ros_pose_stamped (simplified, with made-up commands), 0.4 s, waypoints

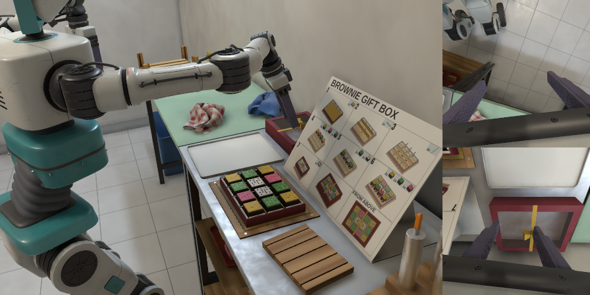R 646 -343 106, 26 -21 -94, 62 78 0, 71. L 330 291 237, 0 0 -100, 0 100 0, 128. Base. Camera -307 -999 620, 62 64 -47, 69 -72 -8
right_pose: {position: {x: 0.6456, y: -0.3428, z: 0.1055}, orientation: {x: 0.324, y: 0.931, z: -0.057, w: 0.158}}
right_gripper: {position: 0.0714}
left_pose: {position: {x: 0.3298, y: 0.2906, z: 0.2367}, orientation: {x: 0.000, y: -1.000, z: 0.000, w: 0.001}}
left_gripper: {position: 0.1280}
base: {forward: 0.0000, left: 0.0000, turn_left: 0.000}

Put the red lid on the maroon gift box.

right_pose: {position: {x: 0.7104, y: -0.3320, z: 0.0990}, orientation: {x: 0.247, y: 0.950, z: -0.045, w: 0.184}}
left_pose: {position: {x: 0.3300, y: 0.2906, z: 0.2366}, orientation: {x: 0.000, y: -1.000, z: 0.001, w: 0.001}}
